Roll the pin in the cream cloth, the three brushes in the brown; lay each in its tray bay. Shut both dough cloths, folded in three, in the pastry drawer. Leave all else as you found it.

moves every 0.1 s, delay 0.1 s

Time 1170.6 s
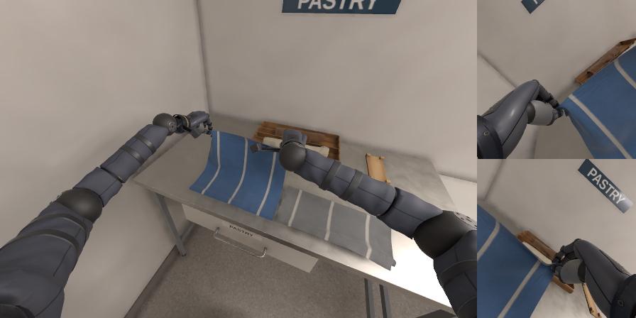C540 R545602386513586549523450583000t518550621i521564624m505550626r488554621l473556609e597581291 L472603418526587543454550426000t516457624i517449626m506455563r490457556l478458551e411588311 E511540

R496509489e503503497 L495508489501500499500
R495510486502501499500 L494510485502500498500
R493509483504500499500 L493510483503500498500
R492510482504500499500 L492510483503500498500
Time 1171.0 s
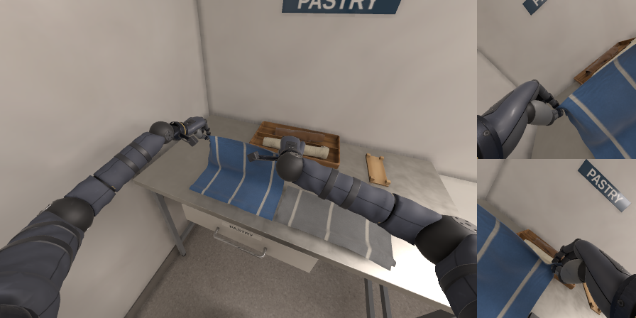C540 R544606381514585550523448582000t518550621i521564624m505550626r488554621l473556609e598583290 L470607413528585545455552427000t516457624i517449626m506455563r490457556l478458551e407591307 E511540

R493511484504500499500 L493511484503500497500
R494513485504499499500 L494513485504501497500
R494514486504499499500 L494514486504501498500
R494514486504499499500e501508495 L493513486503500498500
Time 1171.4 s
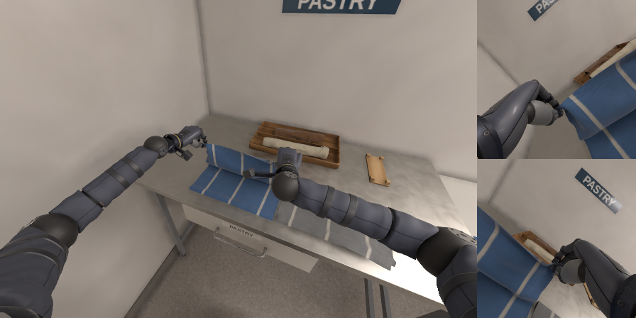C540 R540611374515582556521442579000t518550621i521564624m505550626r488554621l473556609e599588287 L467612407531581549457558431000t516458624i517449626m506455563r490457556l478458551e401595300 E511540

R494514486504499499500 L494514486503500498500
R495515486504499499500 L494515486504500498500
R495515486504499499500 L494515486504500498500
R494515486503499499500 L495515486503500497500
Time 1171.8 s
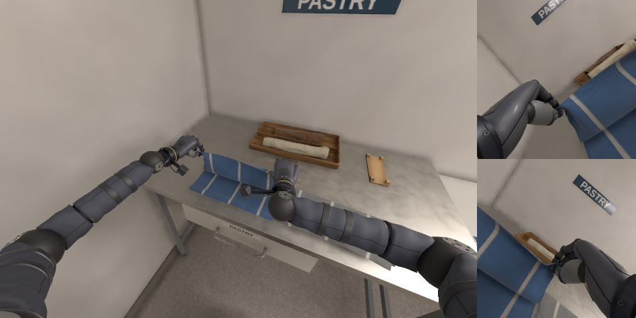C540 R538618368515578561519437575000t518550621i521564624m505550626r488554621l473556609e599592285 L464618401533578554459563434000t516458624i517449625m506455563r490457556l478458551e396599292 E511540

R494514486503499499500 L494515486503500497500
R494514486504499499500 L494514486503500498500
R494514486503499499500e499508496 L494514486503500499500
R494514486502499499500e499507496 L494514486502500499500
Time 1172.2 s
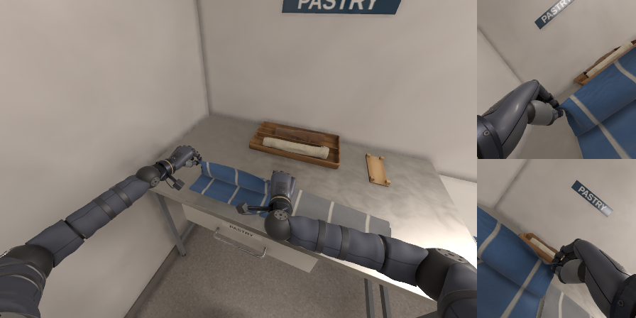C540 R535624362516574565517433572000t518550621i521564624m505550626r488554621l473556609e599597281 L461624395536574557461567437000t515458624i517449625m506455563r490457556l478458551e393602285 E511540

R494513486502498500500e499507495 L494513486502500499500
R494514486502498500500 L494513486
R494514486502499499500 L494514486501500499500
R494514486502499499500 L494514486502500498500
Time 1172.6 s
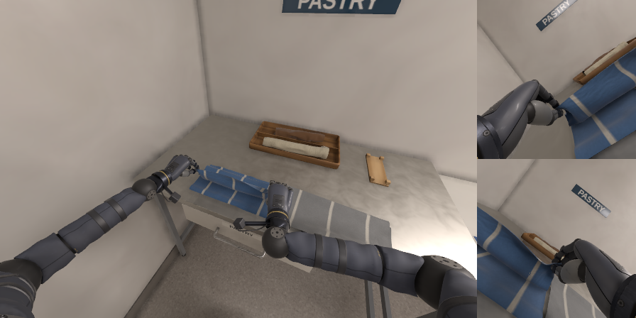C540 R533630356515572568515430570000t518550621i521564624m505550626r488554621l473556609e598601279 L458630389537572559462570439000t515458624i517449625m506455563r490457556l478458551e391604279 E511540

R494513486502498500500 L494514486
R494513486501498500500 L494513486501500499500
R495513486 L494513486500500500500
R495513487498499500500 L494513487499500501500
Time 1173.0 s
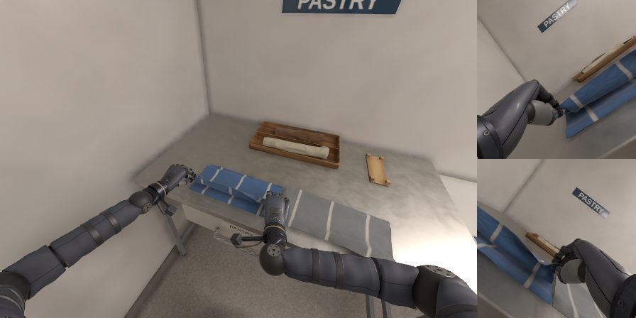C540 R530636350513570570513429569000t518550621i521564624m505550626r488554621l473556609e597605276 L456636382538570561464572440000t515458624i517449625m506455563r490457556l478458551e388605273 E511540

R495511489e499502498 L496510489498500501500
R496508492498499500500e500501500 L497507492498500501500
hold
hold
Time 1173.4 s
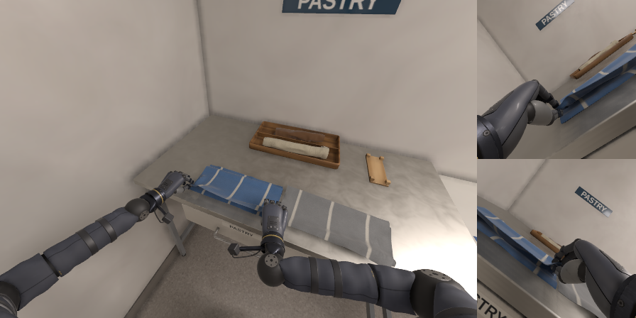C540 R528640346512572568512431571000t518550621i521564624m505550626r488554621l473556609e596607275 L454640378537572559463570439000t515458624i517449626m506455563r490457556l478458551e387605269 E511540

L500500500
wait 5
R500499500 L500499500
R500498500t500512493i500492498m499496496r500502500l499503501 L500498500t502478490i504523489m500501502r500500501l500500501
R500498500t498495500i500497500m499506499r499508500l499508501 L500497500t501497497i501504497m500501507r500501502l500500503
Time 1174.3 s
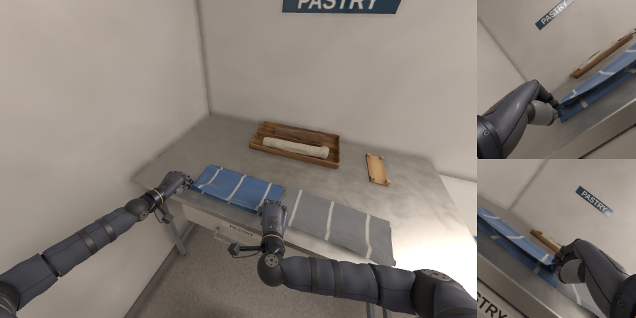C540 R528640346512572568512431571000t518550621i521564624m505550626r488554621l473556609e596607275 L454640378537572559463569439000t515458624i517449626m506455563r490457556l478458551e387605269 E511540

R500498499t497480503i500501501m499513500r500511500l501508500 Lt500512500i499488500m500501507r500502505l501503507
R500497499t497476504i500502501m500511500l501507500 L500498499t500515500i498483501m500500506r500502508l501502504
R500497499t497479503m500513501r500506500l500506500 L500497499t500516500i498483500
R500498499t499491501m500507501 L500497498t500508500i499493500m500500502r500501505l500500502
